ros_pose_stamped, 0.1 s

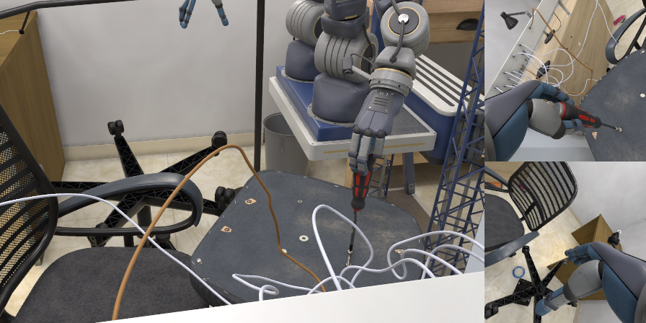R 521 7 951, 0 0 -100, 100 0 0, 81, tips 13 -10 103, 18 89 104, 3 90 105, -11 90 102. L 337 582 877, 3 4 -100, -62 -78 -5, 22, tips 12 -20 104, 19 -53 105, 5 -55 105, -8 -36 47. Camera 651 1224 1289, -16 -84 -51, -98 18 1
right_pose: {position: {x: 0.5209, y: 0.0073, z: 0.9514}, orientation: {x: -0.707, y: -0.707, z: 0.001, w: 0.000}}
right_gripper: {position: 0.0806}
right_thumb: {thumb_x: 0.0125, thumb_y: -0.0103, thumb_z: 0.1033}
right_index: {index_x: 0.0178, index_y: 0.0890, index_z: 0.1043}
right_middle: {middle_x: 0.0033, middle_y: 0.0896, middle_z: 0.1053}
right_ring: {ring_x: -0.0106, ring_y: 0.0899, ring_z: 0.1022}
left_pose: {position: {x: 0.3374, y: 0.5825, z: 0.8768}, orientation: {x: -0.944, y: 0.329, z: -0.005, w: 0.024}}
left_gripper: {position: 0.0215}
left_thumb: {thumb_x: 0.0116, thumb_y: -0.0196, thumb_z: 0.1041}
left_index: {index_x: 0.0193, index_y: -0.0528, index_z: 0.1048}
left_middle: {middle_x: 0.0052, middle_y: -0.0545, middle_z: 0.1051}
left_ring: {ring_x: -0.0083, ring_y: -0.0364, ring_z: 0.0474}

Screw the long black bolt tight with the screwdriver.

right_pose: {position: {x: 0.5209, y: 0.0070, z: 0.9513}, orientation: {x: -0.707, y: -0.707, z: 0.000, w: 0.000}}
left_pose: {position: {x: 0.3382, y: 0.5815, z: 0.8760}, orientation: {x: -0.857, y: 0.515, z: -0.005, w: 0.021}}
left_gripper: {position: 0.0066}
left_thumb: {thumb_x: 0.0136, thumb_y: -0.0416, thumb_z: 0.0981}
left_index: {index_x: 0.0183, index_y: -0.0458, index_z: 0.1028}
left_middle: {middle_x: 0.0048, middle_y: -0.0405, middle_z: 0.0982}
left_ring: {ring_x: -0.0083, ring_y: -0.0365, ring_z: 0.0473}
